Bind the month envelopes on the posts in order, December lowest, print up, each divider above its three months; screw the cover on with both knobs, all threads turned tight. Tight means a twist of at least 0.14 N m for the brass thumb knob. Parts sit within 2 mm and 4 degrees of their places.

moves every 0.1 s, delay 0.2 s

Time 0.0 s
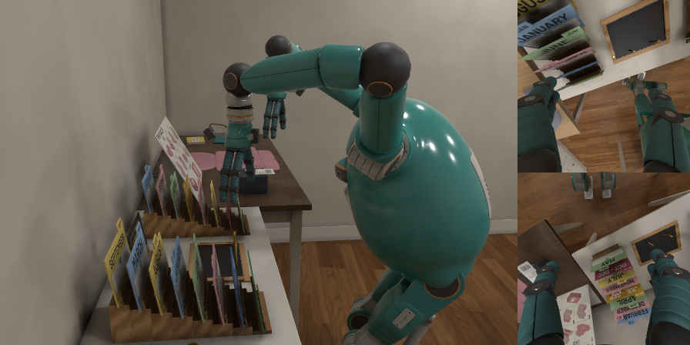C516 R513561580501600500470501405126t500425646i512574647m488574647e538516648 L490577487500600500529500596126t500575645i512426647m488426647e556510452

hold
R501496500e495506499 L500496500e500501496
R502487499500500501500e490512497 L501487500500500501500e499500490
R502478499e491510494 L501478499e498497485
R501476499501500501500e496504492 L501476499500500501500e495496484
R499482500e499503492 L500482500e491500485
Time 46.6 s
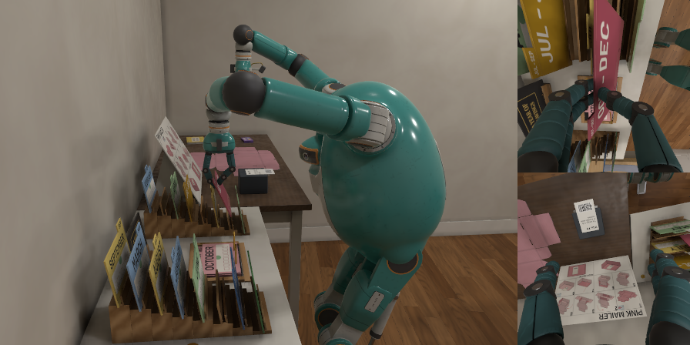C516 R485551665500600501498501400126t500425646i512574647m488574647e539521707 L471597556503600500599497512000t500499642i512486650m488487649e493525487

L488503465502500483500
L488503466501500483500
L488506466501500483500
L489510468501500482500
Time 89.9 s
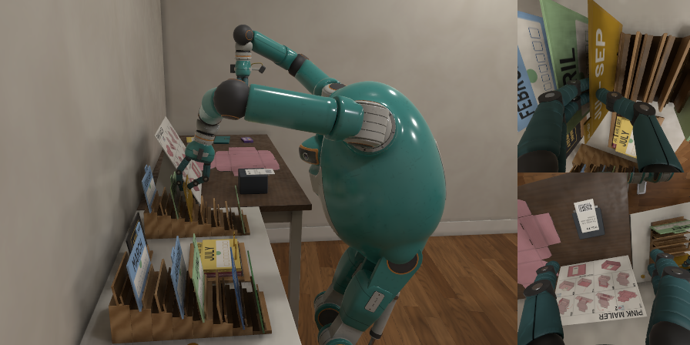C516 R485551665500600501498501400126t500425646i512574647m488574647e539521707 L447608578472596496595529512002t500498639i512479648m488477649e485531512

Lt500498500i500515496m500515496
Lt500497501i500516495m500516495
Lt500496501
Lt500494499
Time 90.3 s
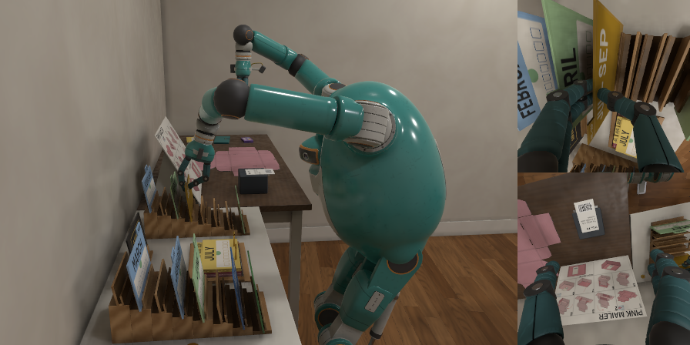C516 R485551665500600501498501400126t500425646i512574647m488574647e539521707 L446607578471596496595529512000t500500640i512486649m488486649e485531512

Lt500492498
L500501500
L499491500
L497479497
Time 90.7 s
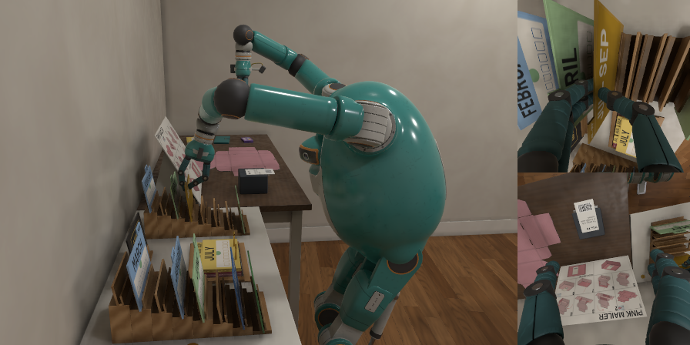C516 R485551665500600501498501400126t500425646i512574647m488574647e539521707 L446607578471596496595529512000t500499641i512487649m488487649e485530512

L495469487501500497500
L497469475501500492500
L500479468501500487500
L503493466501500483500
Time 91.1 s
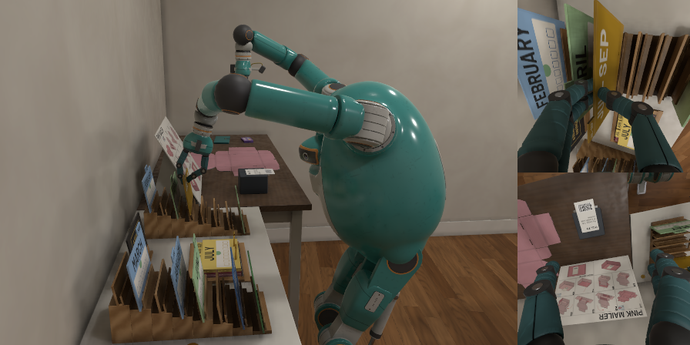C516 R485551665500600501498501400126t500425646i512574647m488574647e539521707 L445599575473596496596527512000t500499642i512486649m488486649e486527509

L505504465502501482500e503507478
L507507465502501481500
L508508466502500481500
L507510467502500481500
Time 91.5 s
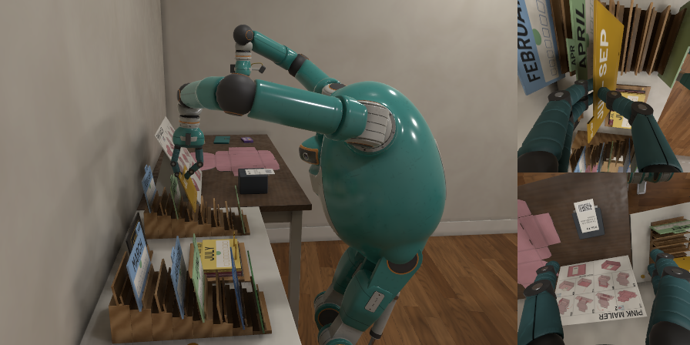C516 R485551665500600501498501400126t500425646i512574647m488574647e539521707 L447595561496600499599504512000t500499642i512486649m488486649e488527498

L507511466501500481500
L507512467501500481500
L507513467502500482500
L507514468502500482500
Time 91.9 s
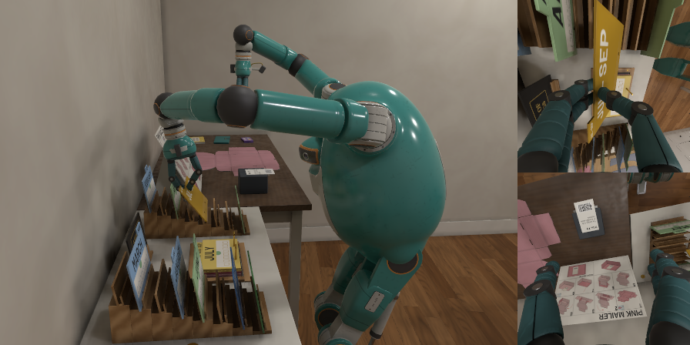C516 R485551665500600501498501400126t500425646i512574647m488574647e539521707 L451599546525597503596475512000t500499642i512486649m488486649e489533492

L507517468501500481500
L507520470501500481500
L507522471502500482500
L506523473502500483500
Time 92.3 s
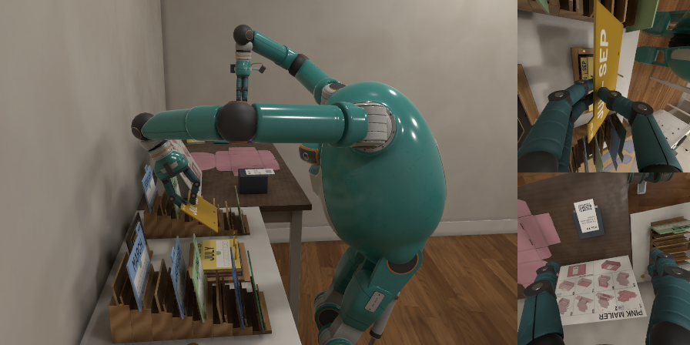C516 R485551665500600501498501400126t500425646i512574647m488574647e539521707 L456604532551586506585449511000t500499642i512486649m488486649e489542490

L506522477500501489500
L505518483500501495500
L503510490
hold
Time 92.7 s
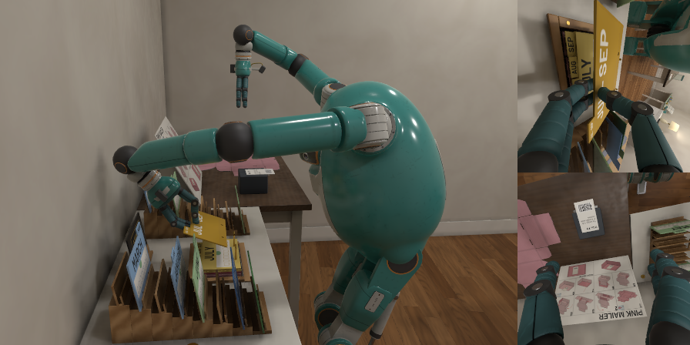C516 R485551665500600501498501400126t500425646i512574647m488574647e539521707 L459614521569572508571430509000t500499642i512486649m488486649e487553493

L500500500499500500500
hold
hold
L503496500500500499500
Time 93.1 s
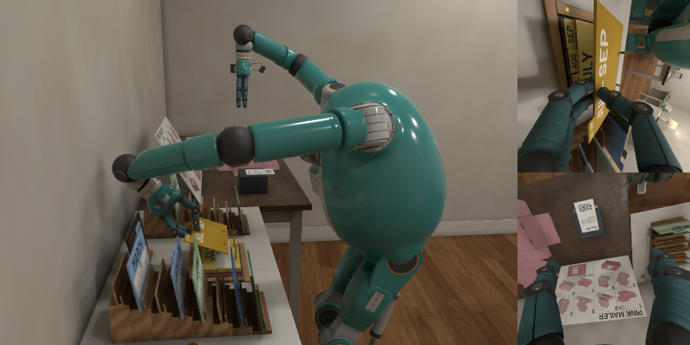C516 R485551665500600501498501400126t500425646i512574647m488574647e539521707 L460616518570571508570429509000t500499642i512486649m488486649e488555493

L508492501
L512493501500499498500
L513498501e504494488
L511502501
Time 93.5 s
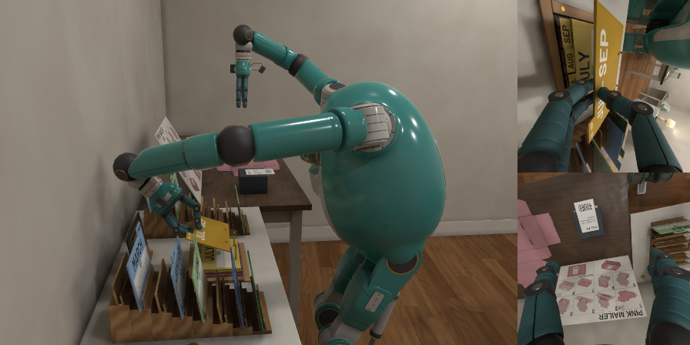C516 R485551665500600501498501400126t500425646i512574647m488574647e539521707 L462614518571570508569429509000t500499642i512486649m488486649e488554491

L508502501500500499500
L505504501
L502506500
L500507500
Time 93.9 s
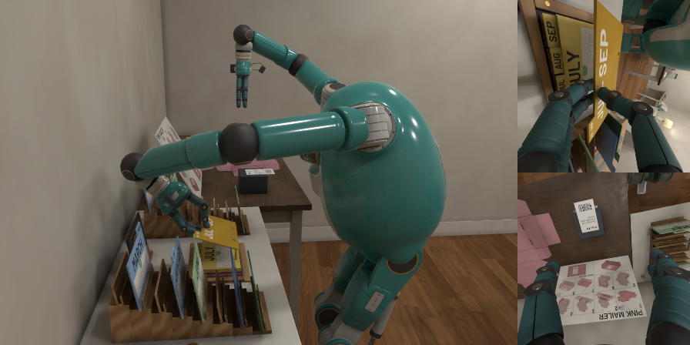C516 R485551665500600501498501400126t500425646i512574647m488574647e539521707 L466614519572568508568427510000t500499642i512486649m488486649e490552487

L499507500
L499508500
L500508500
L500505500
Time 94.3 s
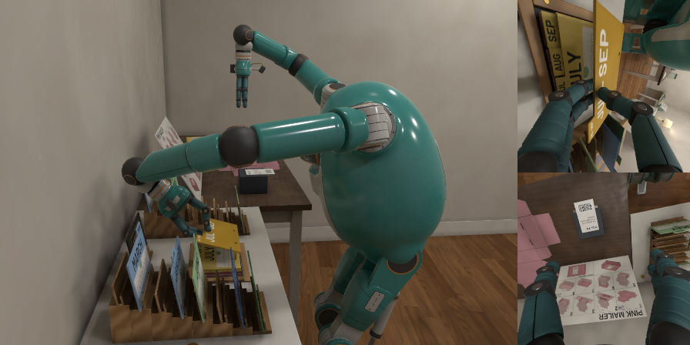C516 R485551665500600501498501400126t500425646i512574647m488574647e539521707 L467617519573568508568427509000t500499642i512486649m488486649e490554487

hold
hold
hold
hold
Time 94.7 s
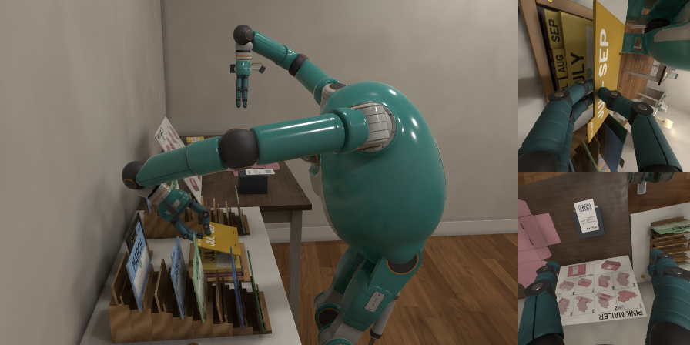C516 R485551665500600501498501400126t500425646i512574647m488574647e539521707 L467619519573568508568427510000t500499642i512486649m488486649e490555488

L500507500
L500514500
L500516500
L499513500
L500508500
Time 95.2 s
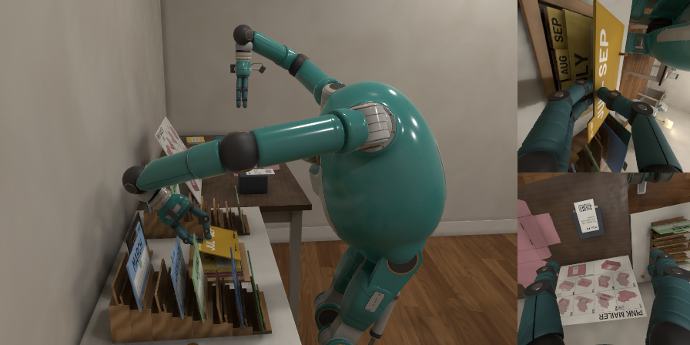C516 R485551665500600501498501400126t500425646i512574647m488574647e539521707 L467623519573568508567427510000t500499642i512486649m488486649e490557488

L500503500
hold
hold
Lt500505499i500488500m500488500
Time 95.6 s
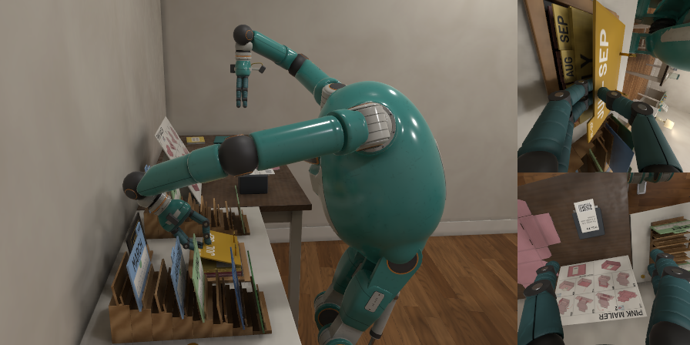C516 R485551665500600501498501400126t500425646i512574647m488574647e539521707 L467626519573568508568427510000t500499642i512486649m488486649e490559490

Lt500508499i500489500m500489500
Lt500510499i500491499m500491499
Lt500504500i500487500m500487500
Lt500498501i500491501m500491501
Lt500495501i500494501m500494501
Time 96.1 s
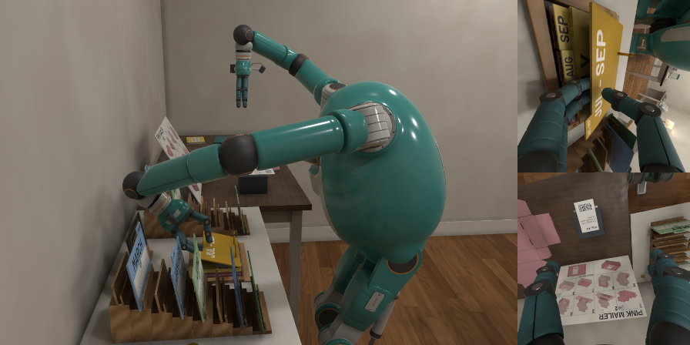C516 R485551665500600501498501400126t500425646i512574647m488574647e539521707 L467626519573568508568427510013t500507641i512476649m488476649e490559490

hold
hold
hold
hold
L492496498500499503500
